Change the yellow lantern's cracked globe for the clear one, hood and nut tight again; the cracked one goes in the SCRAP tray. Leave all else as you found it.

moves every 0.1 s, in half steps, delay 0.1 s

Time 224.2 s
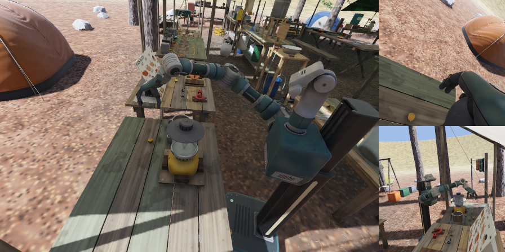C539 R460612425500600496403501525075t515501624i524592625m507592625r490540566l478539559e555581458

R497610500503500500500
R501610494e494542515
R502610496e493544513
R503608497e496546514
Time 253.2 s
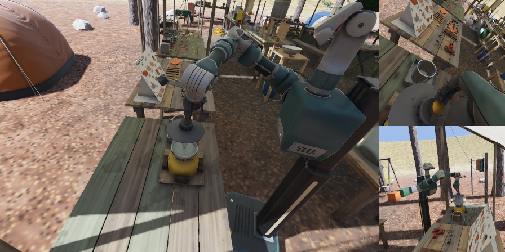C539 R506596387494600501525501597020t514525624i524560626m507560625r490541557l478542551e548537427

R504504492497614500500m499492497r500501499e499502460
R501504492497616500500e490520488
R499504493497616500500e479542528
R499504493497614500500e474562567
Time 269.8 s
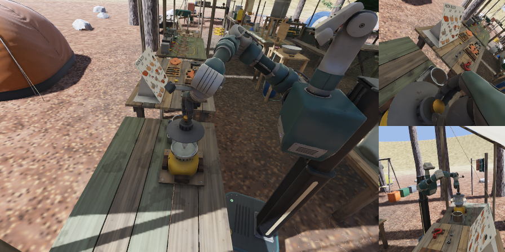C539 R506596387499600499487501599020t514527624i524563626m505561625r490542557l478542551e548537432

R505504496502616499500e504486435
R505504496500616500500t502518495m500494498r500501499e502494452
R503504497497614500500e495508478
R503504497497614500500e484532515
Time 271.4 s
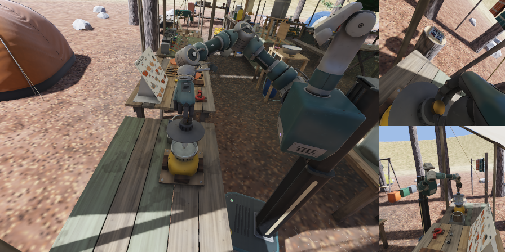C539 R506596386500600500495500400020t511527624i524561625m505562625r490543556l478542551e563534462

hold
R502502499500504500500
R502502499t512518495m500492497
Rt510515496i498492497m500493497
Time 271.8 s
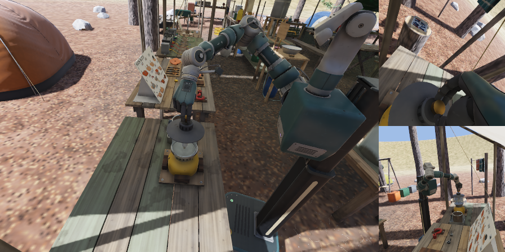C539 R505596386500600499477499403020t510527624i524562625m506562625r490543556l478542551e566529462

R502502499500498500500t504506499i499497499m500497499
R502502499500494500500t500499500i500501500m500501500
R502502499501486502500t500499500i500501500m500501500
R503502497501476502500t500498500i500502500m500502500
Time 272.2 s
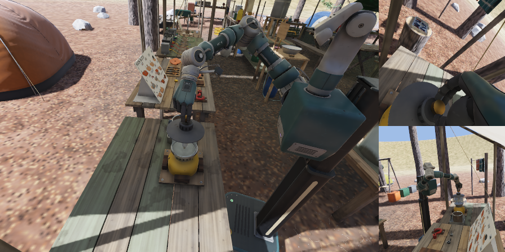C539 R505597386500600499480499402021t510526624i524563625m506562626r490543556l478542551e566530463

R503502497500456500500t500498500i500502500m500502500
R503500497502436499500t501495500i500506500m500506500r500499501l500500501
R502500496502414499500t503494500i500508500m500510499r500498504l501498503
R502500496500400500500t504497501l500499503
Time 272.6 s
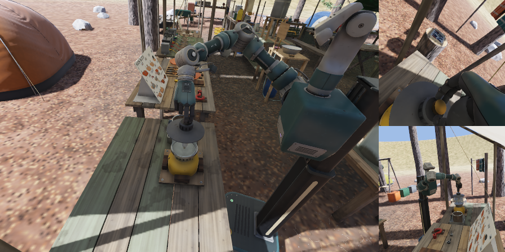C539 R506597386500600500511500401027t510524624i524566626m506566626r490543556l478542551e560537461

R502500496500392500500m501504500r500499507l501498505
R503498497502390499500r500499505l500499503
R505498496502390499500t501501500m501498500r500499504l500500502
R506500498502392499500t501501500m500499500r500500502l500500502
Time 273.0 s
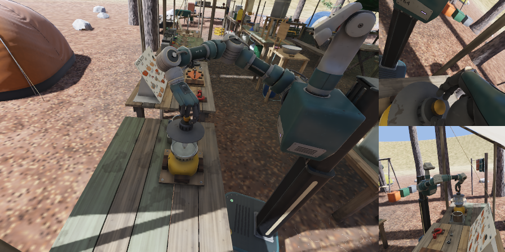C539 R506597386499600499578500437038t514520625i524572625m506574625r490541563l479539556e548547447

R504500499503396500500r500500502e482500414
R503500497503404500500r500500502e506452408
R503498497501404502500l501500501e521424406
R503496500501398502500l501500501e527436425
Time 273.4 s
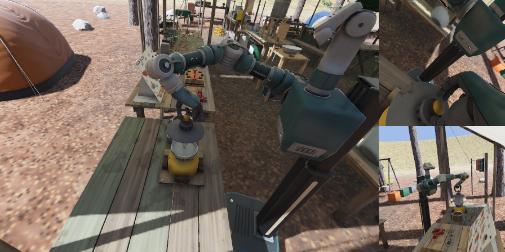C539 R506597386500600499600500508036t514521624i524572625m506573625r490540565l478539558e544545428

R501498502503392500500
R500500503503390500500e506488498
R500500503500390500500e497504531
R500500503500390500500e492516550
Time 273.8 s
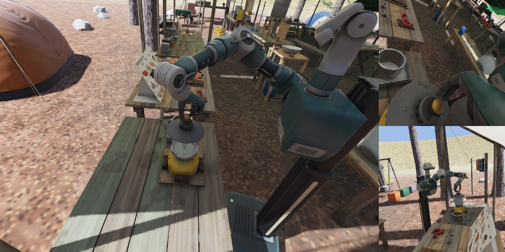C539 R506597386500600500565500576036t515521624i524572625m506573625r490540566l479539559e548535419

R500498500500390500500e497512557
R499498498500392503500
R499498498500392503500e533456550
R500498497501390502500e542448556
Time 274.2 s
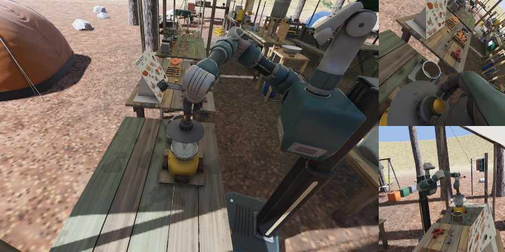C539 R506597387500600499489501599036t515521624i524572625m506573625r490540566l479539559e548536431

R502496499503390500500
R500498500502392499500e521516596
R497500500500392500500
R499500498500392500500
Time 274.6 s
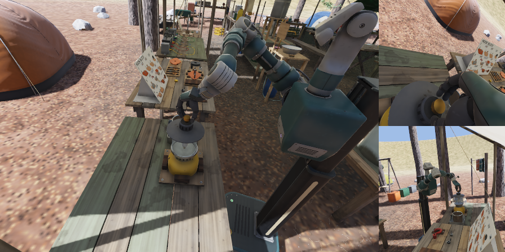C539 R505597386500600500420500560036t515521624i524572625m506573625r490540566l479539559e556531446

R502498499500392500500
R502500496500394500500
R500500497500404500500
R499500498500424500500e514542546
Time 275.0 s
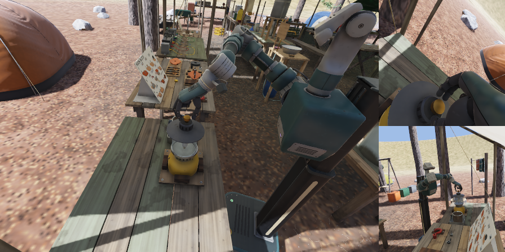C539 R505597386500600500401500483036t515521624i524572625m506573625r490540566l479539559e561541466

R499500498500450500500
R502500496500476500500
hold
hold
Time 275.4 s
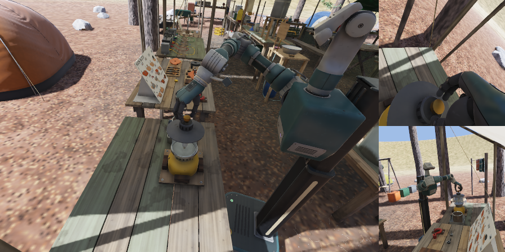C539 R505597386499600500416499446036t515521624i524572625m506573625r490540566l479539559e563547472

hold
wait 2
R502502499
hold
hold
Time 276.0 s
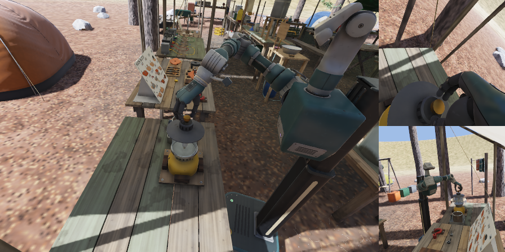C539 R505597386499600500416499446036t515521624i524572625m506573625r490540566l479539559e563547473

R502500496
hold
Rt500503500i500497500m500498500
R502498496t500505500i500495500m500495500
R502496496t500505500i500495500m500495500
Rt500505500i500495500m500495500
Rt501500500i500495500m500495500
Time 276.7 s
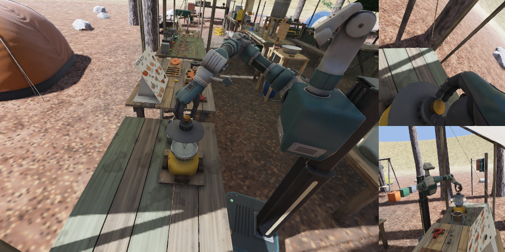C539 R505597386500600500416499446029t515525625i524568625m506569625r490540566l479539559e563547472

Ri500495500m500495500
Rt500499500i500494500m500495500
Ri500499500m500495500
Rm500497500
Rt501513497i499494498m500496498r500500499
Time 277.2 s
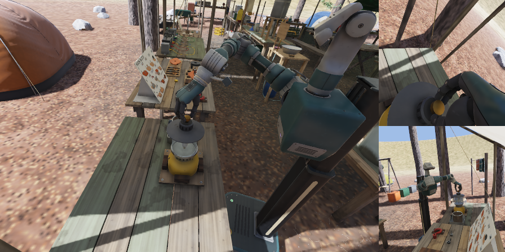C539 R505597386499600500416499446024t515524625i524563626m506562626r490540566l479539559e563547472

Rt502522494i498489497m500492496r500500497l500500497
R503500497
R503500497500502500500t502522493i498489496m499490495r500500497
R503498497500514500500r500500497l501501498
R503498497500526500500r500500497l501501498
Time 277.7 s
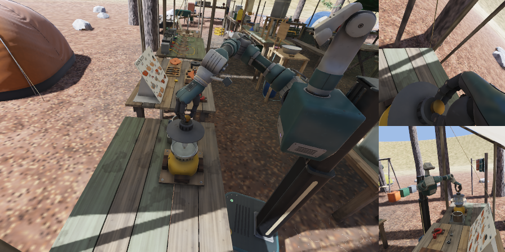C539 R505597386499600500416499446020t515527624i524562626m507562625r490540563l479540556e563547472

R500498497500532500500t503520494r500500497l501501498
R502498499500534500500t505522493i498489496m500489495r500500497l500500498
R502498499500524500500t507525492i497487496m500488495l500500498
Rt508527490i497486495m500486493r500501497l500500498
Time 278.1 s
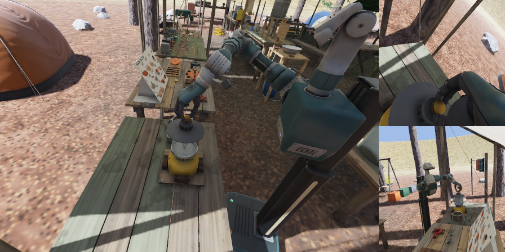C539 R505597386500600499406499466020t511527624i524562625m506563625r490540560l479541554e563543470

Rt509529490i497486495m499485493
Rl500501499
Rt508523493i497488496m499488495
Rt503509498i499495499m500495498
R502496499t500499500i500501500m501500500r500500501l500499501
Rt500499500i500501500m500501500
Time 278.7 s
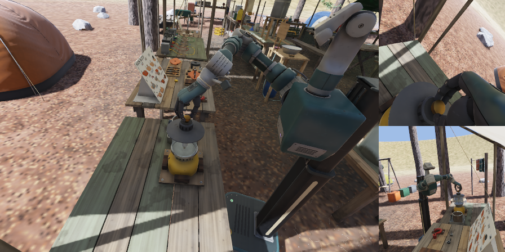C539 R505597386500600499405499469020t511527624i524562626m507563625r491541557l479541552e563543469

Rt500498500i500502500m500502500
Rt500498500i500502500
R502496496t501495499i500506499m500505499
R502472496t502491500i499512499m500510500r500499503l501499502
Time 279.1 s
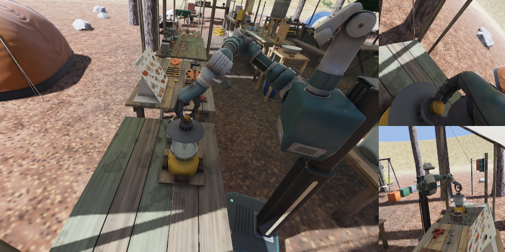C539 R505596386500600499405499470025t511525624i525565626m507565625r491541558l478540553e563543469

R503446497504500502500t503487500i499516500m500515500r500498503l501498503
R514434499517500505500t503487500i499515500m500515500r500500506l500499505e515448480
R527436499530500509500t502492500r499500504
R533450496540500514500r499501503
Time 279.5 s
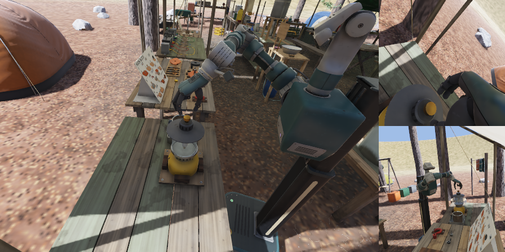C539 R506587387498600504405500470052t514513624i524580625m507579625r491539561l479539556e565536467

R534468498547500516500r500500502l500500502
R536478500548500515500r500500502
R537480501547500516500
R538480503547500516500
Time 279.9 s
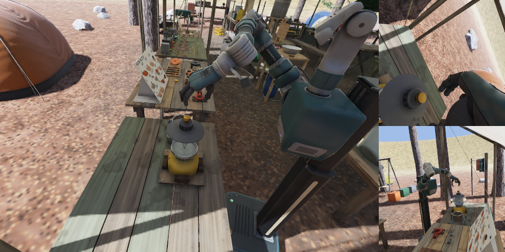C539 R513578388488593536405500470060t514509624i524584625m507584625r490540565l478539559e567523456

R537480501547500516500
R534480501545502515500
R531484500541502513500
R520490499528500509500
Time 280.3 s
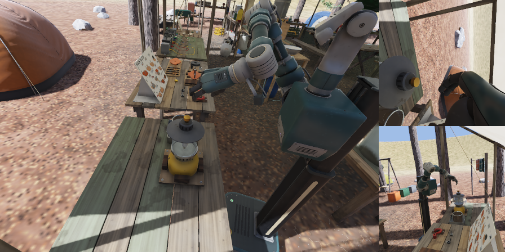C539 R520573390479573564405499470060t514509624i524584625m507584625r490540566l478539559e571512443

hold
hold
hold
hold
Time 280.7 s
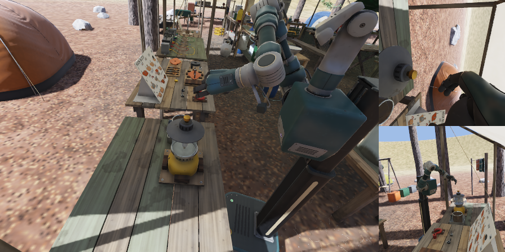C539 R522572390477564573405500470060t514509624i524584625m507584625r490540566l478539559e572510437

hold
hold
hold
hold
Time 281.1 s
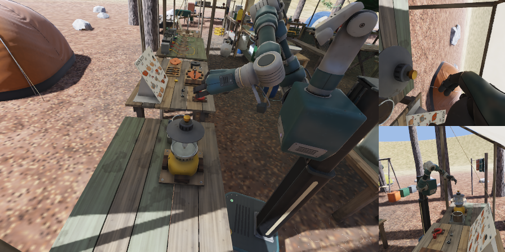C539 R522572390477564573405500470060t514509624i524584625m507584625r490540566l478539559e572510437

hold
hold
hold
hold
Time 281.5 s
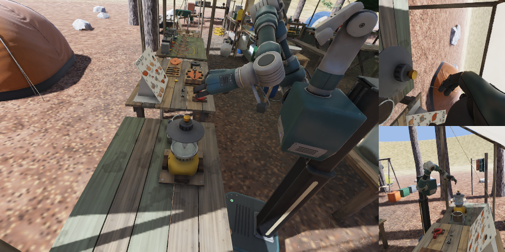C539 R522572390477564573405500470060t514509624i524584625m507584625r490540566l478539559e572510438

done
